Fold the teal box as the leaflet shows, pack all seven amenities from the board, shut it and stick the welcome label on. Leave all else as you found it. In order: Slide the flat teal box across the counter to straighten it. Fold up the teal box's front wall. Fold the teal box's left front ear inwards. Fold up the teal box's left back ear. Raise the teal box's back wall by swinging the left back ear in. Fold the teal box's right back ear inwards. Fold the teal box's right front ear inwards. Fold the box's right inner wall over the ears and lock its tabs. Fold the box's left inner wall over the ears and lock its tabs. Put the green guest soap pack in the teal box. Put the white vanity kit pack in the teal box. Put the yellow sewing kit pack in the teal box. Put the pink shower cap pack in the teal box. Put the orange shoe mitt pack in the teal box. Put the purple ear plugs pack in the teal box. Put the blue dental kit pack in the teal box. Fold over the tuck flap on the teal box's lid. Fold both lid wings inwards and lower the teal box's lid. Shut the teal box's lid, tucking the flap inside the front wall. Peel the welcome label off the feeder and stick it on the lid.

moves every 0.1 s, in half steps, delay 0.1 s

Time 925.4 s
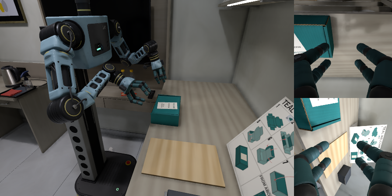C528 R496590426581551471548414483050t519467631i519533631m481533631r481467631e427573369 L524596497533594492522500598049t519533631i519467631m481467631r481532631e462576556

hold
hold
hold
hold
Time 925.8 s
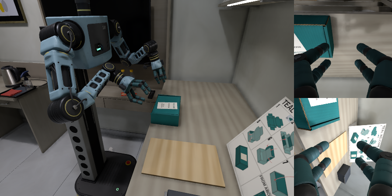C528 R496589425581550471547414483050t519467631i519533631m481533631r481467631e427574370 L524596497533594492522500598049t519533631i519467631m481467631r481532631e462576556

hold
hold
hold
hold
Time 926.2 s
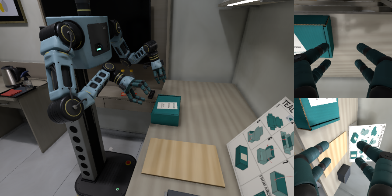C528 R496589426581550471547413483050t519467631i519533631m481533631r481467631e427574370 L524596497533594492522500598049t519533631i519467631m481467631r481532631e462576556

done
